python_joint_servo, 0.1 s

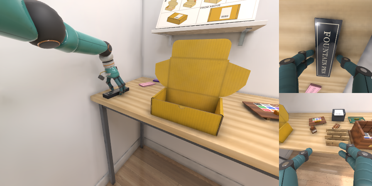R joints 8 35 14 140 35 -79 104, 445 -319 951, 81 13 -58, 15 -99 -1, 69, tips 0 -44 145, 12 43 147, -12 42 146. L joints 72 49 -42 19 76 -70 -112, 629 510 818, 22 -5 -97, 4 100 -4, 59, tips 0 38 145, 12 -38 146, -12 -38 147. Torso joints 469. Base. Head 34 22. Camera 184 51 1057, 77 52 -38, 56 -83 0
right.servo_j([0.133, 0.610, 0.248, 2.435, 0.618, -1.372, 1.810])
right.gripper.move(0.069)
right.move_thumb(0.000, -0.044, 0.145)
right.move_index(0.012, 0.043, 0.147)
right.move_middle(-0.012, 0.042, 0.146)
left.servo_j([1.260, 0.851, -0.726, 0.336, 1.322, -1.224, -1.956])
left.gripper.move(0.059)
left.move_thumb(0.000, 0.038, 0.145)
left.move_index(0.012, -0.038, 0.146)
left.move_middle(-0.012, -0.038, 0.147)
torso.move(0.469)
base.move(0.000, 0.000, 0.000)
head.move(0.592, 0.387)

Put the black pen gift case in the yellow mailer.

right.servo_j([0.138, 0.611, 0.247, 2.436, 0.617, -1.376, 1.812])
right.move_middle(-0.012, 0.043, 0.146)
left.servo_j([1.265, 0.842, -0.726, 0.313, 1.323, -1.216, -1.969])
left.gripper.move(0.042)
left.move_thumb(0.000, 0.027, 0.146)
left.move_index(0.012, -0.026, 0.147)
left.move_middle(-0.012, -0.026, 0.147)
